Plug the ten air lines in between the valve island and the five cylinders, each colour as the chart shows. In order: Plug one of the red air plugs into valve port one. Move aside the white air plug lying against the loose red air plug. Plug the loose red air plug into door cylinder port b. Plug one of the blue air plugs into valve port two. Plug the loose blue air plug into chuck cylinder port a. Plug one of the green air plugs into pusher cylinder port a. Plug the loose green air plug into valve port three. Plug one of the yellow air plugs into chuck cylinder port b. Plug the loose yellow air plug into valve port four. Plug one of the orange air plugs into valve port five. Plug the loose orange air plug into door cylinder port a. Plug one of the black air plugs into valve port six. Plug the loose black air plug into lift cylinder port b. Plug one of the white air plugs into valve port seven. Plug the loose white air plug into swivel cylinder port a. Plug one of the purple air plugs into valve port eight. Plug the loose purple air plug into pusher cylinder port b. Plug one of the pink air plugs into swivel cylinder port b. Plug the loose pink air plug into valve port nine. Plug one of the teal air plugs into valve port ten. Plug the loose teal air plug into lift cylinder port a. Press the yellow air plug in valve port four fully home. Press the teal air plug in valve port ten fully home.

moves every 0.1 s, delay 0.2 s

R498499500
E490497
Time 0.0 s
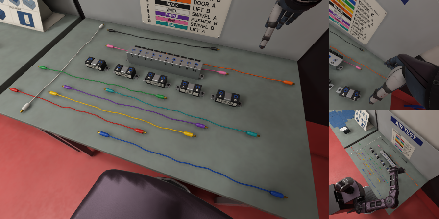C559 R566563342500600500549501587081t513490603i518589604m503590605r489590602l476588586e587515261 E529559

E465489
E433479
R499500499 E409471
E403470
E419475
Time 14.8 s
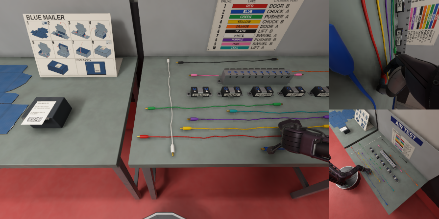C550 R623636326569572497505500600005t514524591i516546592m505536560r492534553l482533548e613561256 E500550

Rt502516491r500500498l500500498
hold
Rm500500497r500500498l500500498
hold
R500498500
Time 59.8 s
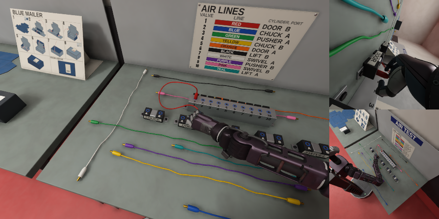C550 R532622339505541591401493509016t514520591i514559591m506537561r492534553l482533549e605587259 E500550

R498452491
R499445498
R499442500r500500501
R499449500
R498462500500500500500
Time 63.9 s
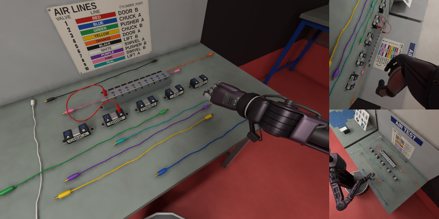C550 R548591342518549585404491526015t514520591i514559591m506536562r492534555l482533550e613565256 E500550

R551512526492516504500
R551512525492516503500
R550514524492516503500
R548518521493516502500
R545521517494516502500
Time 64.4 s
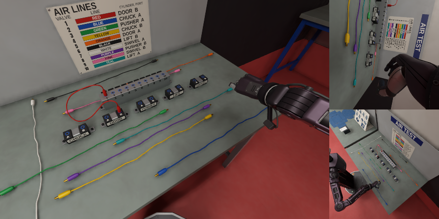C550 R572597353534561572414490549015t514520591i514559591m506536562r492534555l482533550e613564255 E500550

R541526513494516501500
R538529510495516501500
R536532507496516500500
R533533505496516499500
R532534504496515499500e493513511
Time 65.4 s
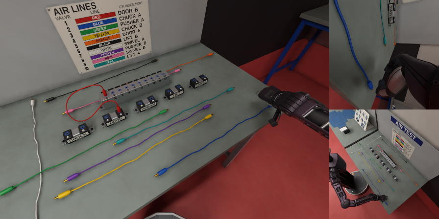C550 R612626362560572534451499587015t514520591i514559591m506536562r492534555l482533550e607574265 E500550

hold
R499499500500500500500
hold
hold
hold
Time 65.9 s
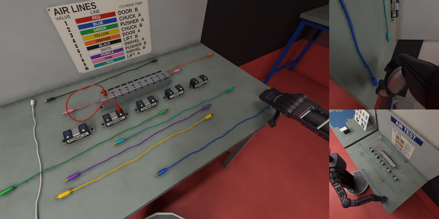C550 R614628362561572533453500588015t514520591i514559591m506536562r492534555l482533550e607574265 E500550

hold
hold
R499499498
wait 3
R503503502
R508508504
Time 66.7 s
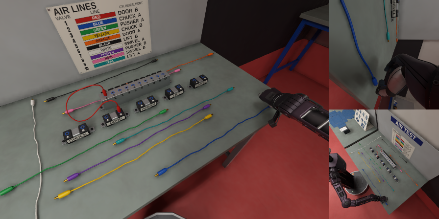C550 R614627362561572533453500588015t514520591i514559591m506536562r492534555l482533550e607574265 E500550

R512513506
R513514506
R510513505
R507510503
R503508501
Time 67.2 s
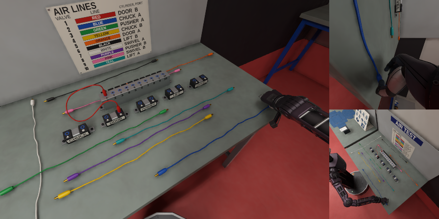C550 R619633365561572533453500588015t514520591i514559591m506536562r492534555l482533550e605576268 E500550

R501505501
R500502500
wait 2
Rt501505500i500496500
hold
Ri500496500
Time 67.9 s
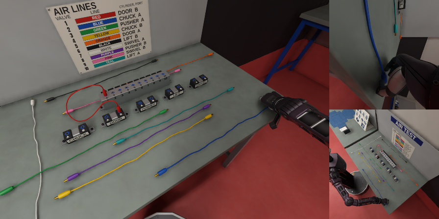C550 R620636365561572533453500588015t513520590i514559591m506536562r492534555l482533550e604578270 E500550

Ri501496500
Ri501496500
Rt500497500i500496500
Ri500496500
Ri500496500
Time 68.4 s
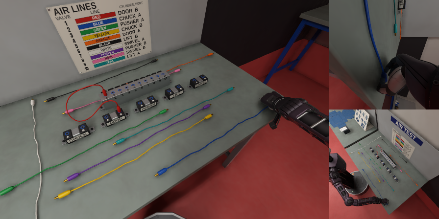C550 R620636365561572533453500588007t514525590i515552591m506536562r492534555l482533550e604578270 E500550

Ri500496500
Ri500496500
Ri500496500
Ri500496500
Rt501504499i501497499
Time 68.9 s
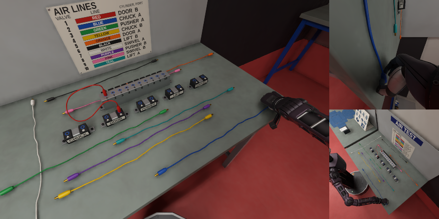C550 R620636366561572533453500588008t514522590i515548591m506536562r492534555l482533550e604578270 E500550

Rt502511496i502492495m500500498r500500498l500500498
Rt502517493i503487491m500500497
Rt501516492i502485489r500500497l501500498
Rt501517491i502483488m500500497l501500498
Rr500500498
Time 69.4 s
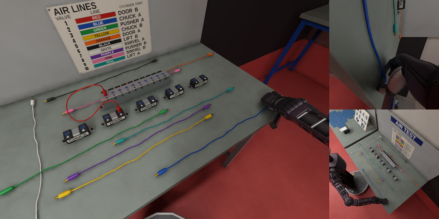C550 R620636366561572533453500588004t515525590i516547592m506536560r492534554l482533548e604578270 E500550

Rm500500497r500500498l500500498
Ri503483488r500500498l500500498
hold
R500500500m500500498r500500498l500501498
R500496500
R497489500499500501500
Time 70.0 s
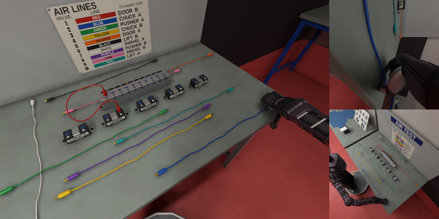C550 R620636366561572533453500588004t515525591i516547592m506536556r492533550l482533545e604578270 E500550

R486475501496499505500t501515492i503484488m500501498r500501499l500501499
R474463501493498509500t500509495i502488492r500501499
R464456501490498512500t500507496i502489493r500501499l500501499
R460455501488497514500t501509495i502488492
R458455502488496515500t501511494i502486491r499501499
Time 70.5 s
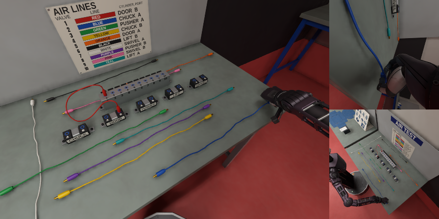C550 R614626366555579529452502588004t514526591i516547592m506537553r492534548l482535543e606570270 E500550

R457455502488496515500t501513493i503485489
R458454502487497515500t501515492i504483488r500501499
R458455502487497515500t502516491i504482487
R457456502488497515500
R456460501488497515500
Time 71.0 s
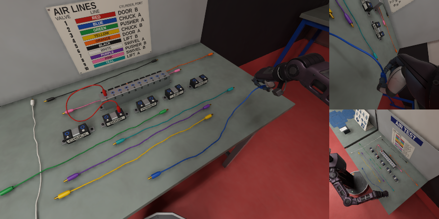C550 R593604366532594513446507584004t514526591i516547592m506538553r492535547l482535543e602562278 E500550

R452465500489498514500t501516491
R447473500490499513500t501514492i504484488e482486522
R444483498491500512500t500509495i503488492r499501500e485487517
R442491497493501512500t499507496i502490493e487492514
R441497496493502511500t500509495i503488492e486499513
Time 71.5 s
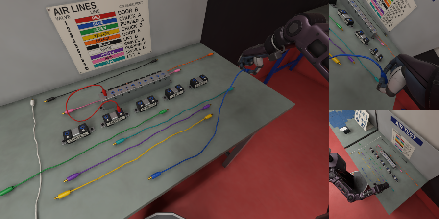C550 R572589366511599497441508581004t515526591i515546592m506538553r492536547l482535543e596556287 E500550

R441499496494502510500t500511495i503487491e485501514
R441499496494502510500t501513494i503485490
R440499496494502510500t502514493i504484488
R440500495494502510500t502516491i504482486
R440500495494502510500
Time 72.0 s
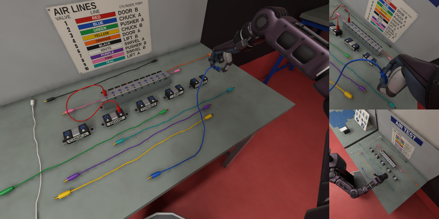C550 R540587365491598485442507581004t514526591i515546592m506538553r491536547l482535543e586555295 E500550

R441500495494502511500
R441500496494502510500e476504513
R441500496495502510500
R442499496495502510500t501511495i503486490
R450500496495502509500t501509496i502488492
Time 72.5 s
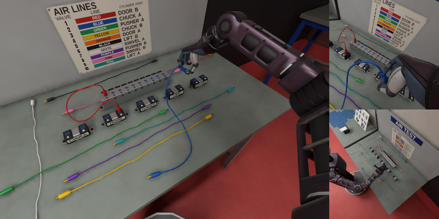C550 R510587363474593475444506583004t514526590i516546592m506538553r491536547l482535543e574558303 E500550

R461500497496502507500t501508496i502489492
R477500497t501506497i502490493
hold
hold
hold
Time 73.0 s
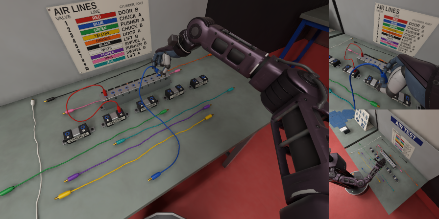C550 R492587361463588470445506584004t514526590i516546592m506538553r491536547l482535543e565560306 E500550

hold
hold
hold
hold
hold
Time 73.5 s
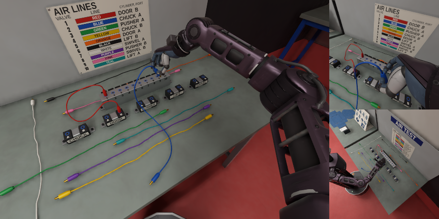C550 R491587361463588470445505584004t514526591i516546592m506538553r491536547l482535543e565560306 E500550

B501499501
B507493511
B518483528
B530473546
B537466557
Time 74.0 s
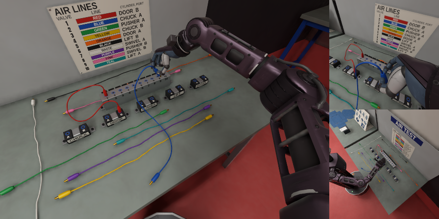C550 R492586362463588470446505584004t514526591i516546592m506538553r491536547l482535543e566560310 E500550

B541463563
B538466559
B531471549
B520481531
B509492514
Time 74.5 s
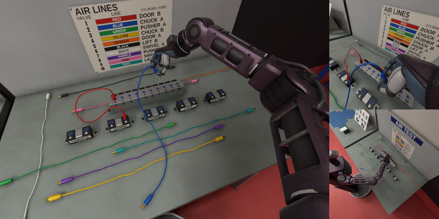C550 R491587361463588470445505584004t514526591i516546592m506538553r491536547l482535543e564560306 E500550

hold
hold
hold
hold
hold
